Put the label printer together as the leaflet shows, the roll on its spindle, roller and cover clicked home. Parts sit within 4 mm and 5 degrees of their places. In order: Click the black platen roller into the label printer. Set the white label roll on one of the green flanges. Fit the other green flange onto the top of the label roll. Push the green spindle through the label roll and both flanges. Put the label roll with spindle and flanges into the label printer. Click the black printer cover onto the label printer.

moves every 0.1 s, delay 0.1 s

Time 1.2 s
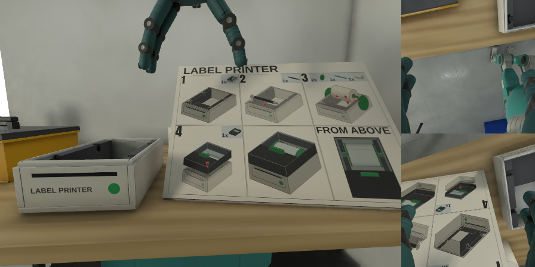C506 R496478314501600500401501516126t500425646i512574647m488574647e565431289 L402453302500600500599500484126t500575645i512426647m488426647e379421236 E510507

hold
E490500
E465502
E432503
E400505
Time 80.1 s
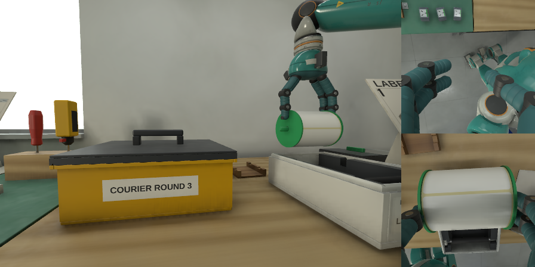C503 R565492350500600500599500516099t500441646i512557647m488557647e617455301 L416437234518596523598480506041t500529646i512472647m488472647e406420157 E468503

R504502471e511505482
R503502473
R501508483499500500500
R500516494
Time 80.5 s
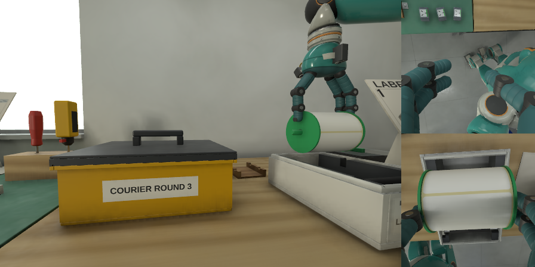C503 R566494338500600501599500516099t500441646i512557647m488557647e621458294 L416437234518596523598480506041t500529646i512472647m488472647e405420157 E468503

R500521500
R500522501
R500522500
R500522499
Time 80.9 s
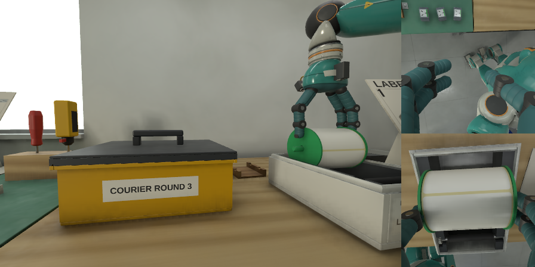C503 R566505338500600500599500516099t500441646i512557647m488557647e623458291 L416437234518596523598480506041t500529646i512472647m488472647e405420157 E468503

R500521499e502504497
R500518500
R500509500
hold
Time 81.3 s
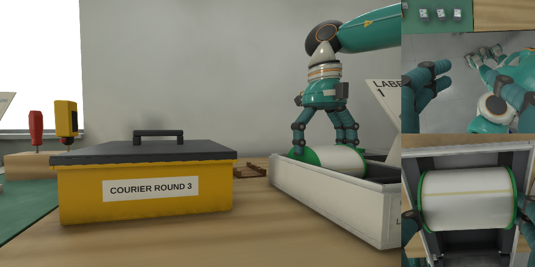C503 R566512338500600500599500516099t500441646i512557647m488557647e623459290 L416437234518596523598480506041t500529646i512472647m488472647e405420157 E468503

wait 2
R500501500500500500500t500525500i500479501m500479501
Rt500501500i500500501m500500501
Rt500499500i500502500m500502500
Rt500498500i500502500m500502500
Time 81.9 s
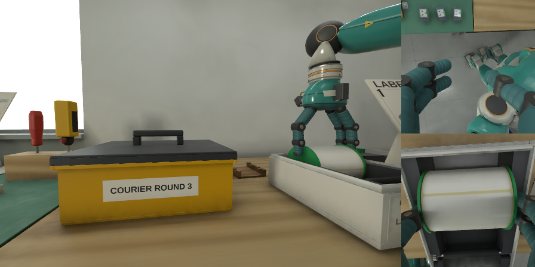C503 R566512338500600500599500516103t500439645i512559647m488560647e623459290 L416437234518596523598480506041t500529646i512472647m488472647e405420157 E468503

Rt500497500i500503500m500503500
R500498500t500492500i500507500m500507500
R500490500t500490500i500510500m500511500
R500481500t500493500i500506500m500506500
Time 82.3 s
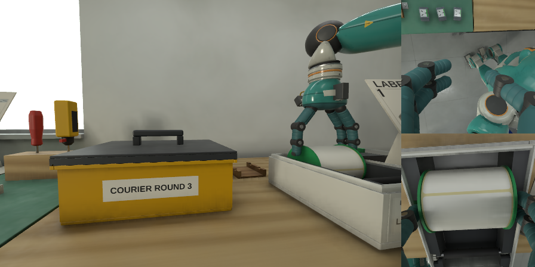C503 R566512338500600500599500516114t500434645i512565647m488565647e623459290 L416437234518596523598480506041t500529646i512472647m488472647e405420157 E468503

R499472504t500498500
R498466510
R496466523
R494470535
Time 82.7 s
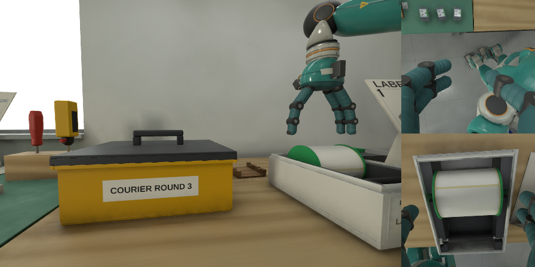C503 R566499341500600500599500516122t500430645i512569647m488569647e622457292 L416437234518596523598480506041t500529646i512472647m488472647e405420157 E468503

R493476541
R493479543
R493481544
R493484542
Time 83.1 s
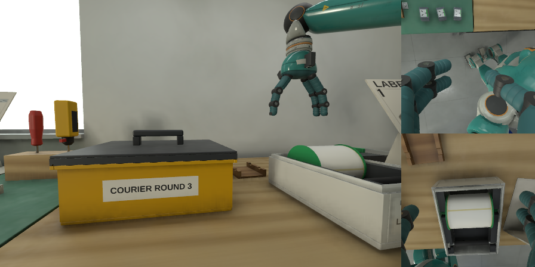C503 R562488359500600499599500516122t500430645i512569647m488569647e613451305 L416437234518596523598480506041t500529646i512472647m488472647e405420157 E468503

R494488534
R496492523
R498496512
hold
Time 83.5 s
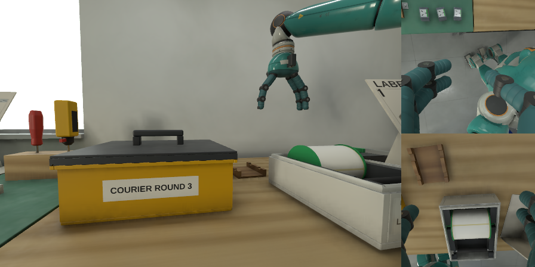C503 R560483372500600499599500516122t500430645i512569647m488569647e603447314 L416437234518596523598480506041t500529646i512472647m488472647e406420157 E468503

hold
hold
B500499500
B498496500
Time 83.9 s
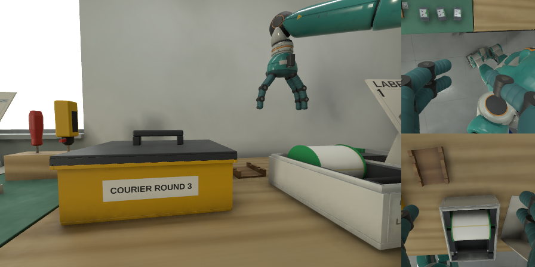C503 R560483372500600500599500516122t500430645i512569647m488569647e602447315 L416437234518596523598480506041t500529646i512472647m488472647e406420157 E468503

R501500500 B496492500
B495488501
B493484501
B492479501
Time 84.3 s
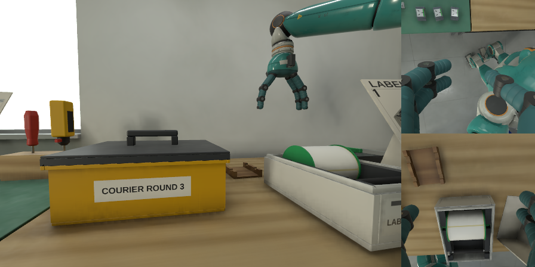C503 R560483372500600500599500516122t500430645i512569647m488569647e602447315 L416437234518596523598480506041t500529646i512472647m488472647e405420157 E468503

B490476501
B488473501
B487470501
B487468501
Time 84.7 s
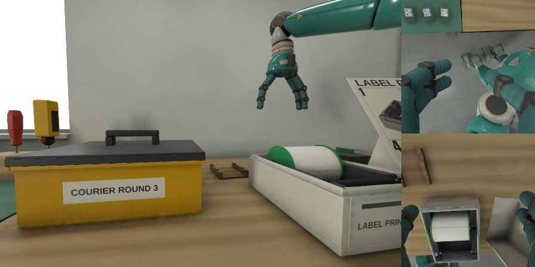C503 R560483372500600500599500516122t500430645i512569647m488569647e601447314 L416437234518596523598480506041t500529646i512472647m488472647e404420157 E468503

B486466501
B485464501
B484463502
B484463502
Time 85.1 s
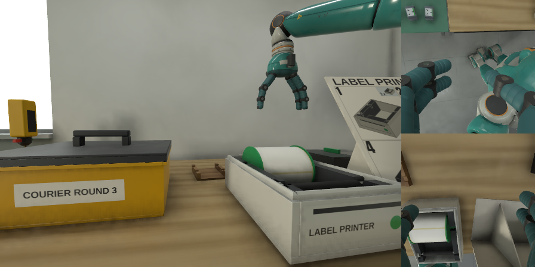C503 R560483372500600500599500516122t500430645i512569647m488569647e601447314 L416437234518596523598480506041t500529646i512472647m488472647e403420157 E468503

B484463502
B484462501
B484463501
B485464501
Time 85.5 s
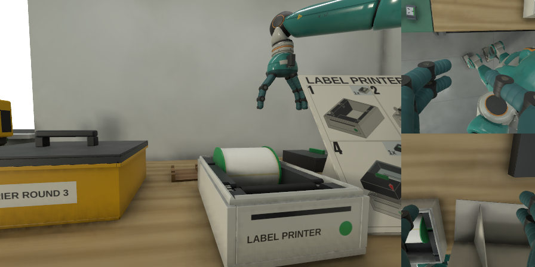C503 R560483372500600500599500516122t500430645i512569647m488569647e600447314 L416437234518596523598480506041t500529646i512472647m488472647e403420157 E468503

B486466502
B487468502
B488471501
B489474501
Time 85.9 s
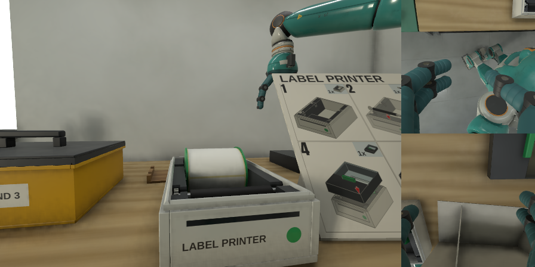C503 R560483372500600500599500516122t500430645i512569647m488569647e601447314 L416437234518596523598480506041t500529646i512472647m488472647e404420157 E468503

B490477501
B491481501
B493485500
B495488500
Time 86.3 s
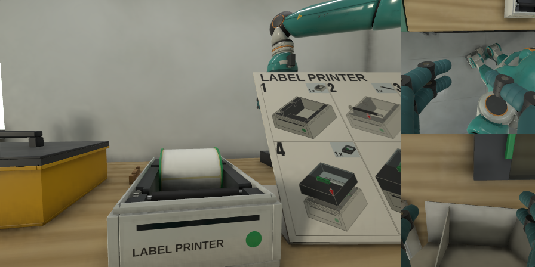C503 R560483372500600500599500516122t500430645i512569647m488569647e601447315 L416437234518596523598480506041t500529646i512472647m488472647e404420157 E468503

B497492501
hold
hold
hold
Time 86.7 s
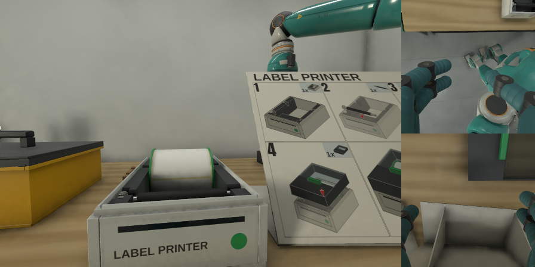C503 R560483372500600500599500516122t500430645i512569647m488569647e602447315 L416437234518596523598480506041t500529646i512472647m488472647e405420157 E468503

hold
hold
hold
hold
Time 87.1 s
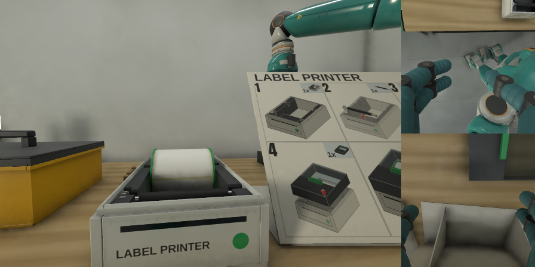C503 R560483372500600500599500516122t500430645i512569647m488569647e602447315 L416437234518596523598480506041t500529646i512472647m488472647e405420157 E468503

R505500494t500504501i500498500m500499500
R511502490500501500500t500513500i500489500m500490499
R518509498t500513500i500488500m500489500
R523518510500501500500i500489500m500489500
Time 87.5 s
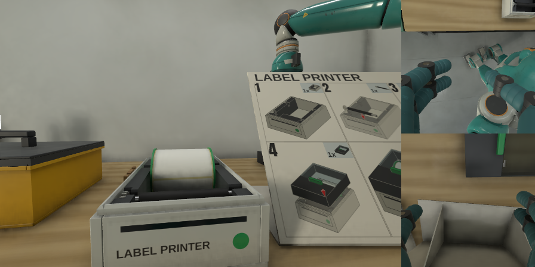C503 R563484370500600500599500515108t500437646i512563647m488563647e605448313 L416437234518596523598480506041t500529646i512472647m488472647e405420157 E468503

R524525522500502500500t500505500i500489500m500489500
R522528530t500504500i500489500m500489500
R519530533t500504500i500489500m500489500
R516532532500501500500t500506500i500489500m500489500
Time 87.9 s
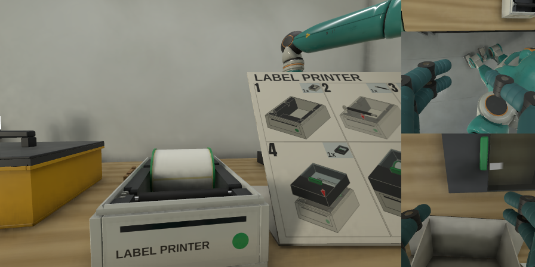C503 R573495381500600500599500513087t500445646i512549647m488550647e605449313 L416437234518596523598480506041t500529646i512472647m488472647e405420157 E468503

R513534530t500507500i500488500m500489500
R510535526t500509500i500488500m500489500
R506530516t500509500i500488500m500488500
R502522506t500509500i500494500m500489500
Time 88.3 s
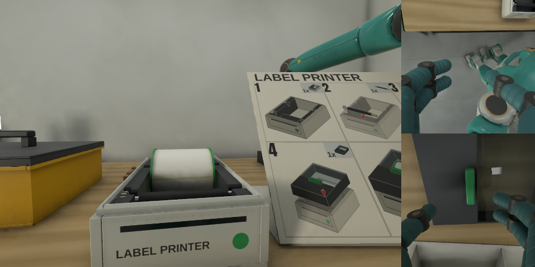C503 R578511393500600499599500513063t500455646i512535647m488536647e598452321 L416437234518596523598480506041t500529646i512472647m488472647e406420157 E468503

R501511501t500509500i500495500m500495500
Rt500511500i500496500m500496500
R500500500t500504500i500499500
Rt500510498i500490498m500489498
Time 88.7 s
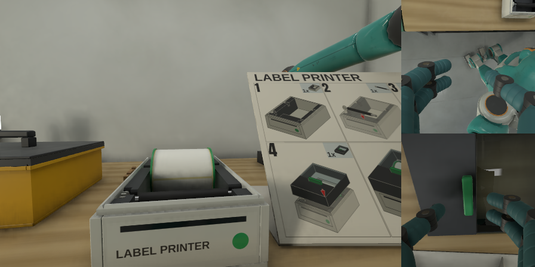C503 R579514393500600500599500513047t500466646i512530647m488530647e598453321 L416437234518596523598480506041t500529646i512472647m488472647e405420157 E468503

Rt500503500i500498500m500498500
Rt500512498i500491498m500492498
Rt500501501i500503501m500504501
hold
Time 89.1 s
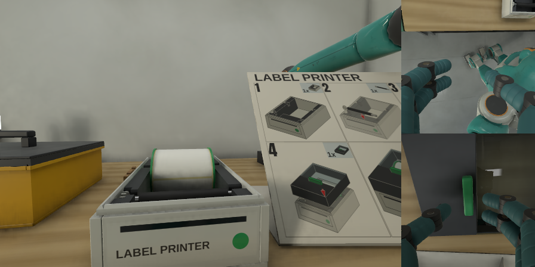C503 R579514393500600500599500513033t500473645i512524646m488523646e598453321 L416437234518596523598480506041t500529646i512472647m488472647e405420157 E468503

Rt500497501m500505501
Ri500502500e498495500
hold
R499500500e497493500
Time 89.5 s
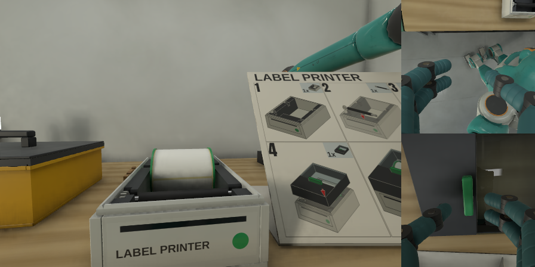C503 R579514393500600500599500513039t500471646i512528647m488528647e597452321 L416437234518596523598480506041t500529646i512472647m488472647e405420157 E468503

Re497492499
hold
Re497494500
hold
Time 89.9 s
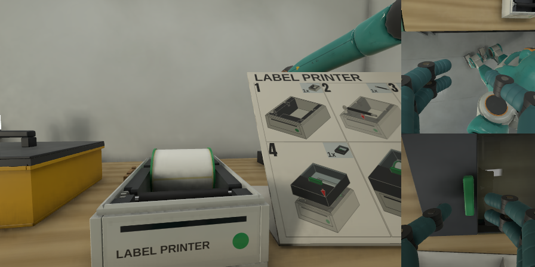C503 R578514393500600500599500512040t500471646i512528647m488528647e596449321 L416437234518596523598480506041t500529646i512472647m488472647e405420157 E468503

Re496492500
hold
Re496493500
hold
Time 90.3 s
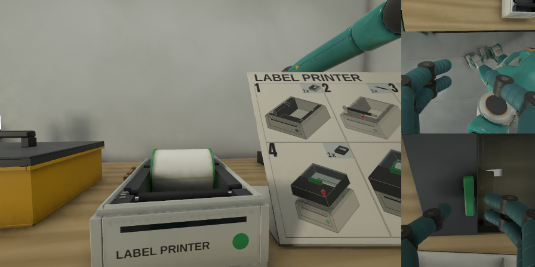C503 R578514393500600500599500513040t500471646i512528647m488528647e595447321 L416437234518596523598480506041t500529646i512472647m488472647e406420157 E468503

hold
hold
R501507502t500505500i500496500m500495500
R501513503i500495500m500494500
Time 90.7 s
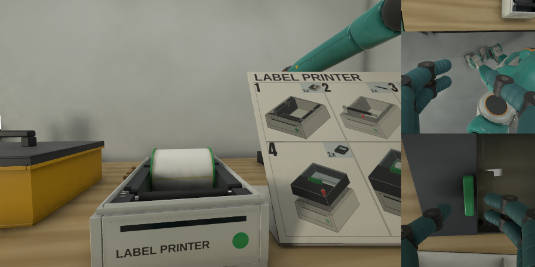C503 R578514394500600500599500512039t500471646i512528647m488528647e594446321 L416437234518596523598480506041t500529646i512472647m488472647e405420157 E468503

R500516502t500505500i500495500e500509504
R500515501t500505500i500495500m500494500e502510503
R501509500t500505500i500495500m500494500
Rt500505500i500495500m500494500
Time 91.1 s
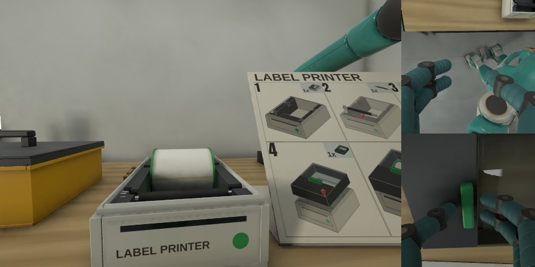C503 R579521394500600500599500512027t500478646i512522647m488521647e594449322 L416437234518596523598480506041t500529646i512472647m488472647e405420157 E468503

R499500500t500505500i500495500m500494500
Rt500505500i500495500m500494500
Rt500505500i500495500m500494500
Rt500505500i500495500m500494500
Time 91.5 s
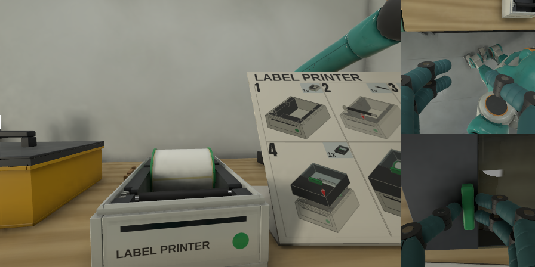C503 R579521394500600500599500512015t500484646i512516647m488515647e594449322 L416437234518596523598480506041t500529646i512472647m488472647e405420157 E468503

Rt500505500i500495500m500499499
R500500500t500500499i500498500
Rt500516493i500489495m500486494
Rt500529482i500477488m500474487
Rt500539473i500469482m500466482
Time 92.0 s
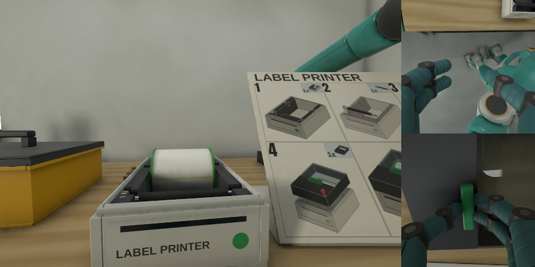C503 R579521394500600500599500513009t500486645i512513646m488512646e594449322 L416437234518596523598480506041t500529646i512472647m488472647e405420157 E468503

Rm500468482
R500498500t500537474
R500490500500499500500
R497480500
R487470499500497500500
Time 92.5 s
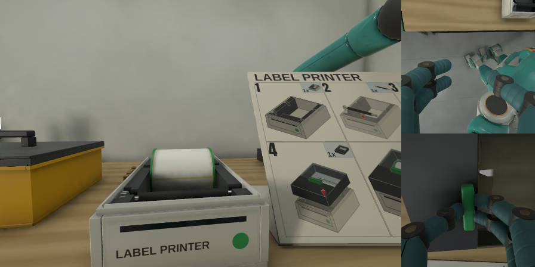C503 R579518394500600500599500513007t500488644i512512646m488512646e594449322 L416437234518596523598480506041t500529646i512472647m488472647e405420157 E468503

R475464498500494500500
R463465497500492500500
R457469495500491500500
R453474492500490500500
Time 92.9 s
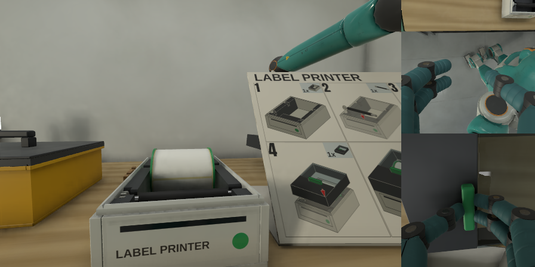C503 R566504393500600500597500523007t500488644i512513646m488512647e592445322 L416437234518596523598480506041t500529646i512472647m488472647e405420157 E468503

R452477490500489500500
R451480487500488500500
R451482485499487500500
R451485483499486500500
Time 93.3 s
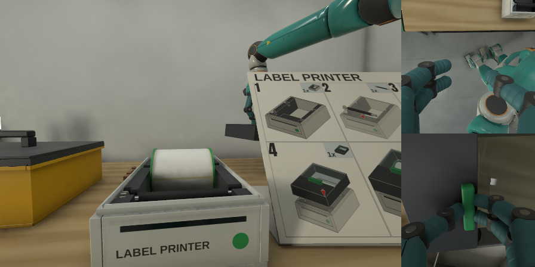C503 R545495388500600500592500539007t500488644i512513646m488512647e586441324 L416437234518596523598480506041t500529646i512472647m488472647e406420157 E468503

R452486480500485500500
R453487478500483500500t500535475m500467481
R453488476500482500500
R454491473499482500500e481489502
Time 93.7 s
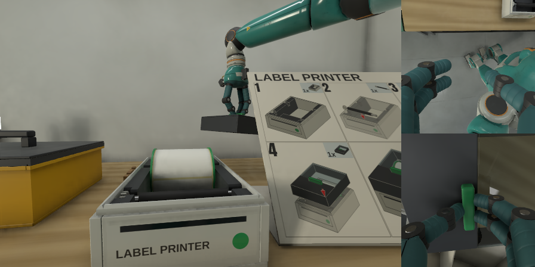C503 R524489379500600500580500560007t500488644i512513646m488512647e578437326 L416437234518596523598480506041t500529646i512472647m488472647e405420157 E468503

R456492470499481500500e482488500
R458493468500480501500e484490500
R459495465500479501500e483492501
R462496462500479500500e483492500
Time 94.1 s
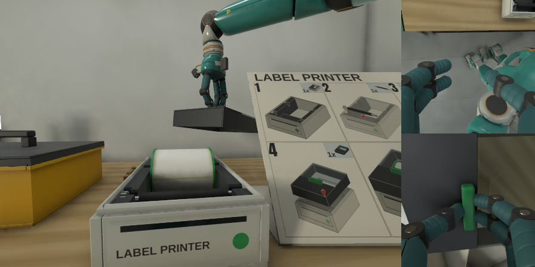C503 R505486365500600500559500581007t500488644i512513646m488512647e570432327 L416437234518596523598480506041t500529646i512472647m488472647e406420157 E468503

R465498460500479500500e483492500
R467499458499480500500e484492499
R470500456499481500500e483492499
R474502454500481500500e485494499
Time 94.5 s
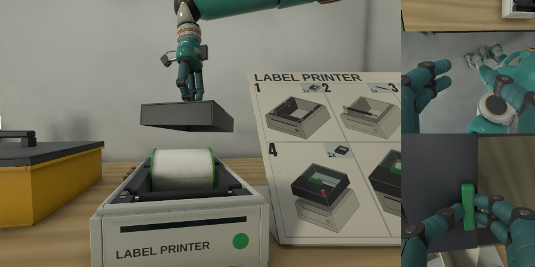C503 R490485346501600499531500595007t500488644i512513646m488512647e563429326 L416437234518596523598480506041t500529646i512472647m488472647e406420157 E468503

R477503452500482500500e485493498
R481505450499484500500t500535477i500469482e485493497
R484506449499485500500e486497500
R489507450500486500500e487501502
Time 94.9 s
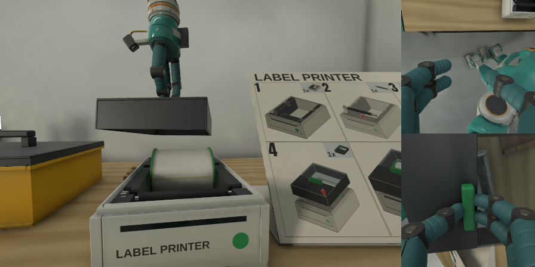C503 R481487325501600500505500600007t500488644i512513646m488512647e556426325 L416437234518596523598480506041t500529646i512472647m488472647e406420157 E468503

R492507453500488501500
R497506464499491500500
R499503477499493500500
R500502489
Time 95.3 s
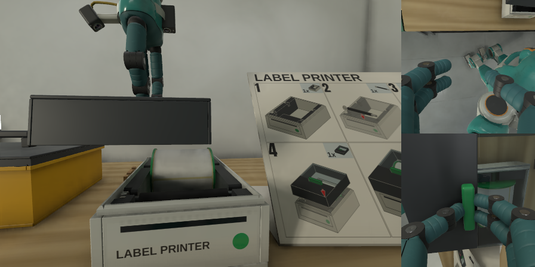C503 R479490307501600500488501599007t500488644i512513646m488512647e551425326 L416437234518596523598480506041t500529646i512472647m488472647e406420157 E468503

R500501497500499500500
hold
hold
R507500500501500500500
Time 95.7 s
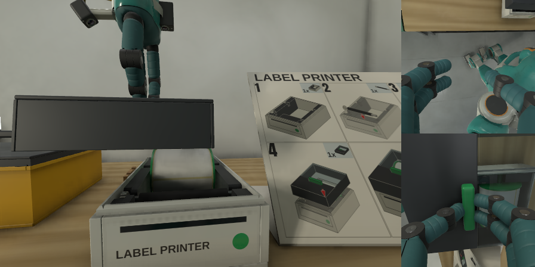C503 R479491305501600499486501599007t500488644i512513646m488512647e550425325 L416437234518596523598480506041t500529646i512472647m488472647e405420157 E468503

R514501500503499500500
R522502500505499500500e519505502
R527502500506499500500e524506502
R525502500506500500500e522504500
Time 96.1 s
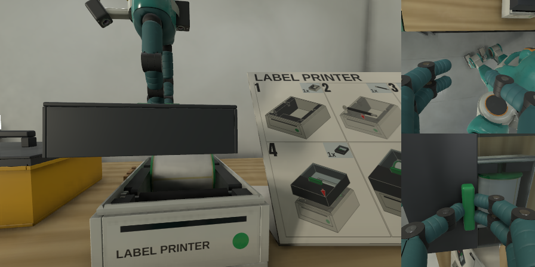C503 R487492305501600506485495599007t500488644i512513646m488512647e557427326 L416437234518596523598480506041t500529646i512472647m488472647e405420157 E468503

R518502500504500500500
R509507500502500500500
R502512500
R500517500
